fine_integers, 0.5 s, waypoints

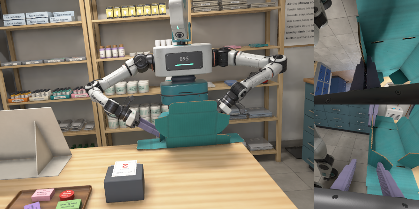R 393 -172 37, 0 83 -56, 100 0 0, 53. L 395 44 35, 0 -70 -71, 100 1 -2, 3. Base. Camera 1736 -170 497, -97 0 -23, 2 100 -7
39270,-17240,3661,-16346,-16319,-8621,5293,39510,4434,3458,17532,17854,-7321,275,0,0,0

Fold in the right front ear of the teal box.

39971,-12053,3661,-16342,-16309,-8702,1312,39376,4424,3170,17723,17789,-7371,0,1,3,1
